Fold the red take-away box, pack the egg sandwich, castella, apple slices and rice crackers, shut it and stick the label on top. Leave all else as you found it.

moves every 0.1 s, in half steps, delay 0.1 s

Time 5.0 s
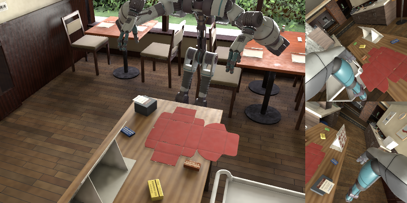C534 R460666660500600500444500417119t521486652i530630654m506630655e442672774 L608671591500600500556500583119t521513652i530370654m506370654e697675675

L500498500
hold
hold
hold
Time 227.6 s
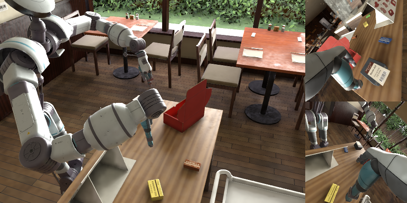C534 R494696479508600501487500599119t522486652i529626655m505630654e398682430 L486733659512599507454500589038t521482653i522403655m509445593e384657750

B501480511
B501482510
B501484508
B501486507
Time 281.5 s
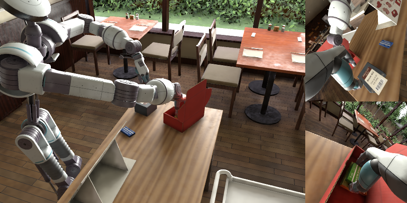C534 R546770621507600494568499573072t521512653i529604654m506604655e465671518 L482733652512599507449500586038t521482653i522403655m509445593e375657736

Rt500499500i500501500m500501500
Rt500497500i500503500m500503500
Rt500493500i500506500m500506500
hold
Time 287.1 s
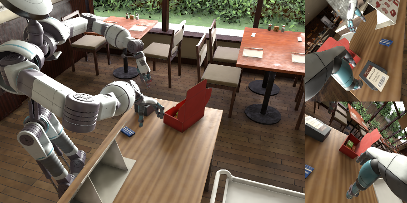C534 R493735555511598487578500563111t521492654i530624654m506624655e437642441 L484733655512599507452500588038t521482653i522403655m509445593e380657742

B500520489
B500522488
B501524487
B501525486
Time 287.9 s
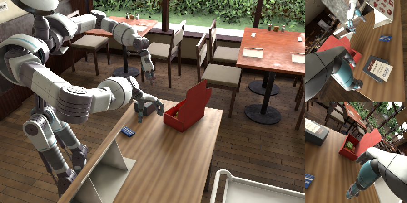C534 R493735564510598486582500557111t521492654i530624654m506624655e428642454 L491733664513599506459500591038t521482653i522403655m509445593e393657758

B501533482
B501534481
R503502501 B501535480
B500535479
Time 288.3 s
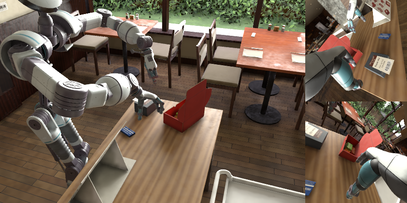C534 R493735570510598485585500552111t521492654i530624654m506624655e422642463 L497733670513599505464500593038t521482653i522403655m509445593e403657769

B500537479
B501538479
B501539478
B501539478
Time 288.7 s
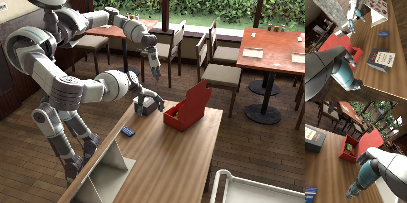C534 R493735576509598485588499547111t521492654i530624654m506624655e416642474 L502733676513599505470500595038t521482653i522403655m509445593e415657780

B501540477
B501541477
B501542476
B501542476
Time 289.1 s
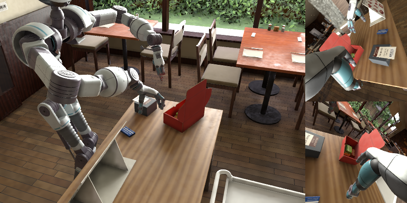C534 R493735583508598484591500541111t521492654i530624654m506624655e410642486 L510733682514599504476500597038t521482653i522403655m509445593e429657791

B501543476
B501543476
B501543476
B501543476
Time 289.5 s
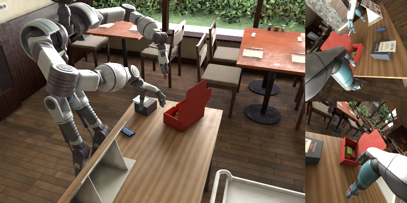C534 R494735590506598484594500535111t521492654i530624654m506624655e404642499 L518733688514599503483500598038t521482653i522403655m509445593e445657803

B501543476
B501543476
B501543476
B501543476
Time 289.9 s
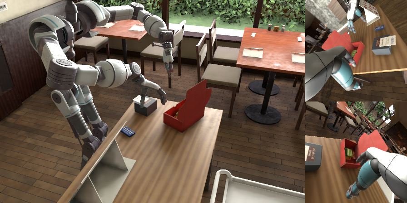C534 R496735597505598483596500528111t521492654i530624654m506624655e400642513 L526733693514599502490500599038t521482653i522403655m509445593e462657813

B501543476
B501542476
B501542476
B501541476
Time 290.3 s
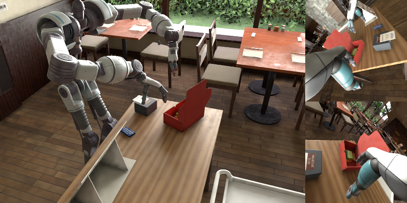C534 R498735605504598483598500522111t521492654i530624654m506624655e397642527 L535733698514599501497500600038t521482653i522403655m509445593e479657822

B500541477
B500540478
B501539478
B501538478
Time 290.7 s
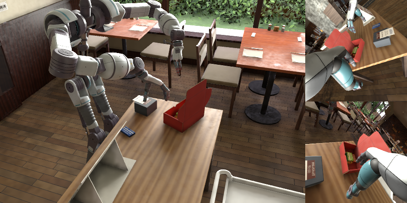C534 R501735611503598483599500515111t521492654i530624654m506624655e394642540 L543733702514599500503500600038t521482653i522403655m509445593e496657829

B501537479
B501536480
B501535481
B500534481
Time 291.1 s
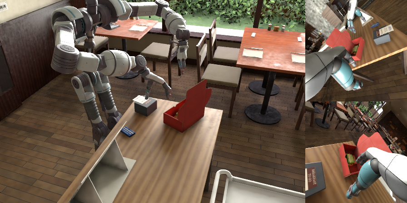C534 R503735617502598483600500509111t521492654i530624654m506624655e393642553 L551733705514599499509500600038t521482653i522403655m509445593e512657835

B500532481
B501531482
B501530483
B500529484
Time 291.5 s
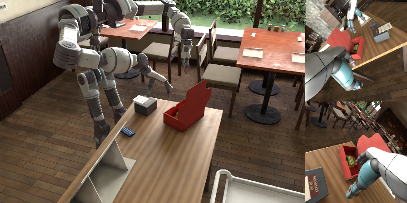C534 R506735622501598482600500504111t521492654i530624654m506624655e392642564 L558733707514599498514500599038t521482653i522403655m509445593e526657839

B500527485
B500525486
B500524487
B500522487
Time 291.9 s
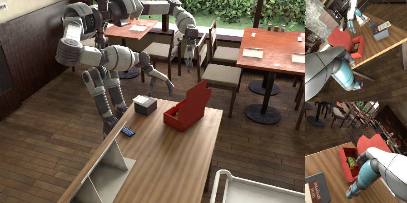C534 R508735626500598482600500500111t521492654i530624654m506624655e392642573 L564733709514599497519500598038t521482653i522403655m509445593e538657842

B501520488
B501519489
B500517491
B500515492
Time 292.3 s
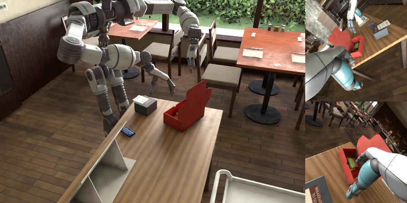C534 R510735628500598482600500496111t521492654i530624654m506624655e392642580 L569733709514599497522500598038t521482653i522403655m509445593e547657844

B500513493
B500512493
B500510494
B500508496
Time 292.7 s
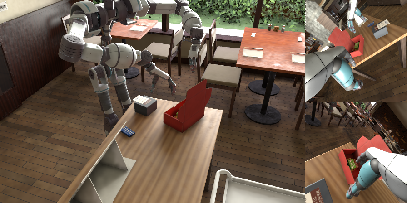C534 R511735630499598482600500494111t521492654i530624654m506624655e392642585 L572733710514599497524500597038t521482653i522403655m509445593e553657845

B500506497
hold
B500502499
hold
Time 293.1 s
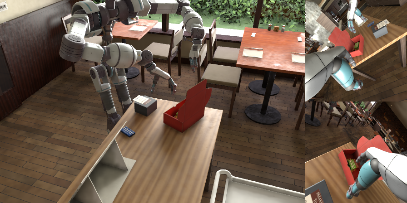C534 R512735631499598482600500493111t521492654i530624654m506624655e392642587 L573733710514599497525500597038t521482653i522403655m509445593e556657845

hold
hold
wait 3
R501502503
R502504504501500498500e496518499
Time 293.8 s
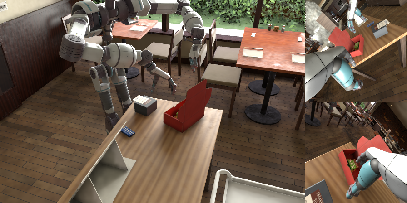C534 R512735631499598482600500493111t521492654i530624654m506624655e393642587 L573733710514599497525500597038t521482653i522403655m509445593e556657846

R502504504e493526500
R502504504501502498500e490528501
R502504504502502497500e492528502
R502506504502502497500e490534501
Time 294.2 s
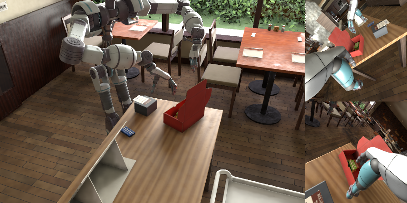C534 R513736632500599483600499493111t521492654i530624654m506624655e392646587 L573733710514599497525500597038t521482653i522403655m509445593e556657846

R501510503502502497500e487540501
R502506501501504496500e486542503
R501506498e485542504
R498510499499504497500e484548506
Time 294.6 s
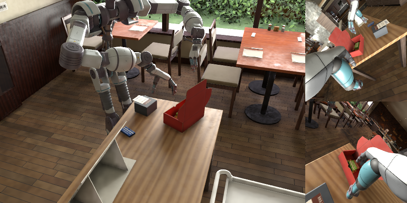C534 R513737633502599484599496490111t521492654i530624654m505624655e389654587 L573733710514599497525500597038t521482653i522403655m509445593e556657846

R498508496501506496500e478550507
R496510495502508497500e476552508
R494512491502508497500e474554509
R492512487501508496500e472554510
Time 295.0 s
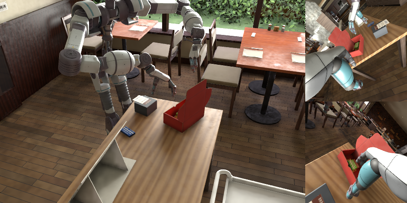C534 R512739632503599485599495486111t521492654i530624654m506624655e385664589 L573733710514599497525500597038t521482653i522403655m509445593e556657846

R488512482499508497500e468554512
R485514480499510497500e467554514
R482512476499512497500e464552517
R479516474498512499500e462552520
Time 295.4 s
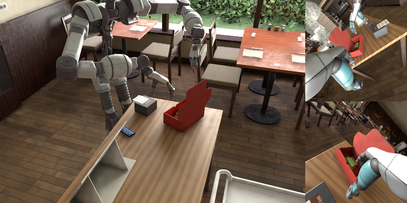C534 R510742628504599486598493479111t521492654i530624654m506624655e379675591 L573733710514599497525500597038t521482653i522403655m509445593e556657846

R474516470498512499500e459550521
R471518468497512501500e459550521
R466522465497514501500e458550523
R464518461497514501500e456544523
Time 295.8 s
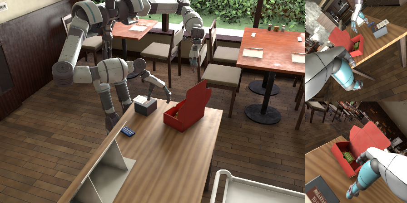C534 R504745622503599485595493471111t521492654i530624654m506624655e371685595 L573733710513599497525500597038t521482653i522403655m509445593e556657846

R460520459496514502500e454540525
R456522461495514504500e456538526
R454520457495516504500e456534526
R451520458495516504500e455532528
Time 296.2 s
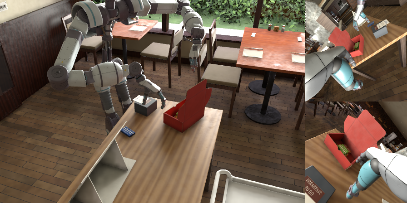C534 R495749613500598482592493461111t521492654i530624654m506624655e361693600 L573733710514599497525500597038t521482653i522403655m509445593e556657846

R449520458494516506500e456530526
R447518460494514506500e457524524
R445520460496514507500e457522524
R445518460496514507500e459520525
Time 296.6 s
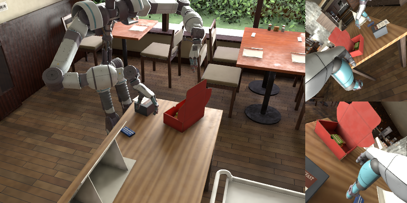C534 R484753604494598480588495452111t521492654i530624654m506624655e352699605 L573733710514599497525500597038t521482653i522403655m509445593e556657846

R445514463493514507500e462516525
R447514467493512507500e466514523
R449514468494512508500e467512521
R451514469496512507500e469510518
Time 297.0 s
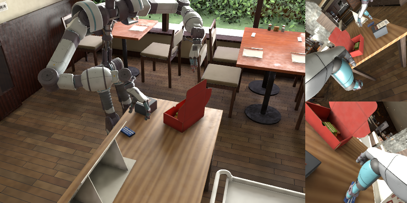C534 R473756597488597477583497444111t521492654i530624654m506624655e343702610 L573733710514599497525500597038t521482653i522403655m509445593e556657846

R454508472496510507500e472506517
R456510475496508507500e474506517
R461506479496508507500e478504514
R465508484497508505500e482506512
